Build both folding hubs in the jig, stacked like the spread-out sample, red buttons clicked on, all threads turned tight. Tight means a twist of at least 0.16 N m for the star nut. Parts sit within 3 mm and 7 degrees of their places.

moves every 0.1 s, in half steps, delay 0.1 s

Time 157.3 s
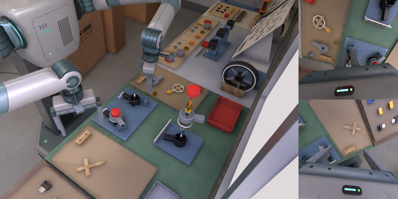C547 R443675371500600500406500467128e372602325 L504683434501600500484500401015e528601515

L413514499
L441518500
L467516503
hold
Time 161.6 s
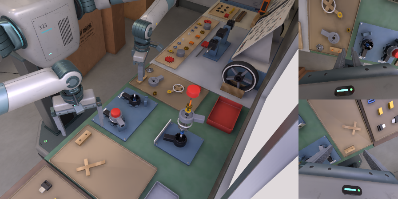C547 R443675371500600500406500467128e372602325 L497687462500600500476500403023e529603535

L546502668502514500500e453526693
L541506655502512500500e445532677
L535520630502510500500e447536643
L526542598e459538600
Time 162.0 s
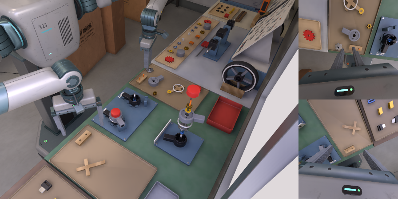C547 R443675372500600500406500467128e372603325 L505688487500600499469499405034e523607567

L516556564502504500500
L508560534
L503550517502502498500
L501534506
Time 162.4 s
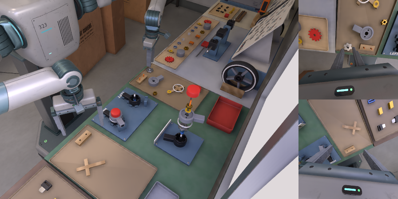C547 R443675372500600500406500467128e372602325 L508696497499600500467500406034e517613580

hold
L498506500
hold
L498500502
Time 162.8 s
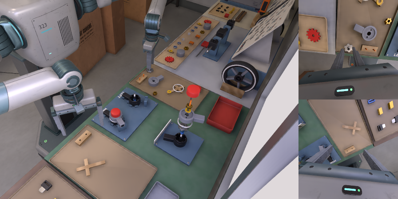C547 R443675372500600500406500467128e372602325 L508700498500600500467500406034e517615580

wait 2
L498506500500500500492
L496512497
L498524498
L498530500
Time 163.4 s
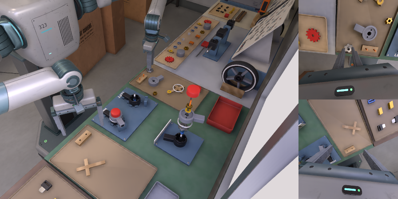C547 R443675372500600500406500467128e372602325 L508701498500600500467500406026e518615580

L500528500
L498520500
hold
hold
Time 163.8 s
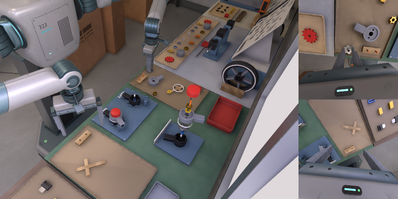C547 R443675372500600500406500467128e372602325 L508705498500600501467501406026e518617579

hold
L498498502500500500483
hold
hold
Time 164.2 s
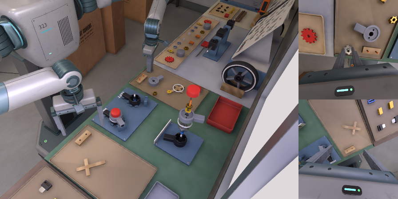C547 R443675372500600500406500467128e372602325 L508706497500600500467500406021e518617579

hold
hold
L498498500498500500494
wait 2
L500498500500500500500
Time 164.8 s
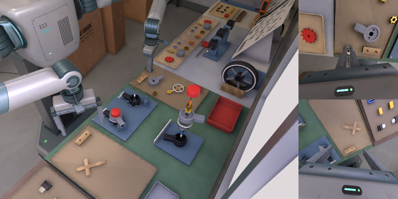C547 R443675372500600500406500467128e372602325 L508706498500600500467500406014e518617579

hold
hold
L498486502
L498470502
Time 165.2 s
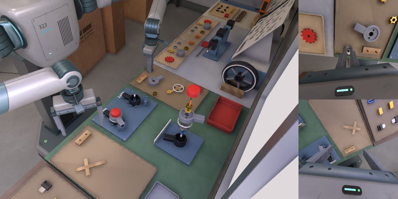C547 R443675372500600500406500467128e372602325 L508706497500600500467500406014e518617579

L498434500
L496404497e494456501
L491390482500498500500e502448488
L486396461500496500500e513444460
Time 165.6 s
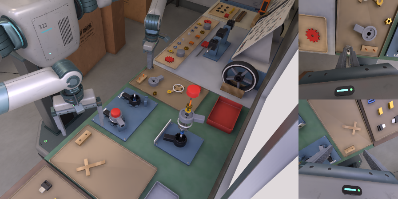C547 R443675372500600500406500467128e372602325 L508698498500600500467500406014e517614580

L474424425500490500500e535450415
L466456389502486500500e551452367
L457478359500482500500e557460331
L450492341500482500500e553466310
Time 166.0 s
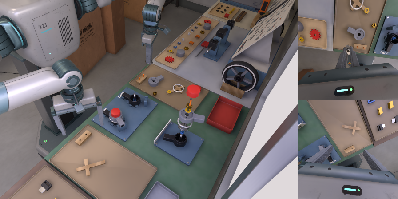C547 R443675372500600500406500467128e372602325 L505685488500600500471500404014e521606571

L447496335498480500500e540474304
L445498334498480500500e527482306
L448498339498480500500e513484316
L451500348498482500500
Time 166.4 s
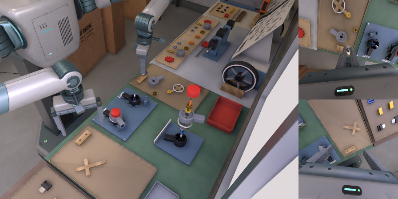C547 R443675371500600500406500467128e372602325 L498684463500600501481501402014e528601541

L458502365498484500500
L464508388498486500500
L473514420
L482518448498494500500
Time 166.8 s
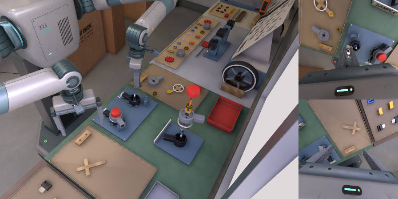C547 R443675371500600500406500467128e372602325 L491684441500600501490501401014e527599515

L490516474
L496510489
hold
hold
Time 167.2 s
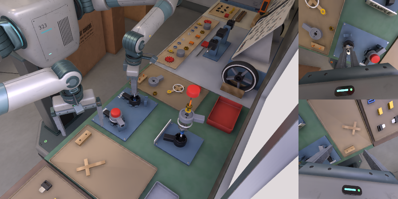C547 R443675371500600500406500467128e372602325 L489687434500600501493501400014e526601508

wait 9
L500500502500498500500
L499502504
L499508504
L497514504
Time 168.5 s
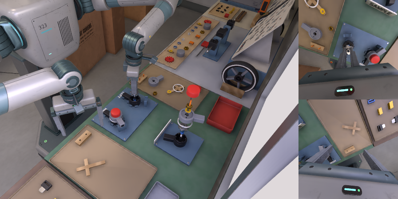C547 R443675371500600500406500467128e372602325 L489688434500600500493500400014e526602508

L498526502
L498536502
L500542502
L500542502
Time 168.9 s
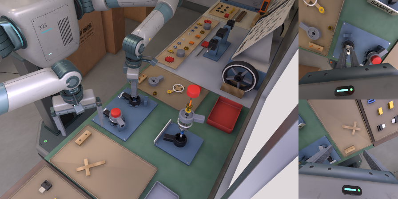C547 R443675371500600500406500467128e372602325 L489691434500600501493501400014e527604507

L500534502
L500522502
hold
hold
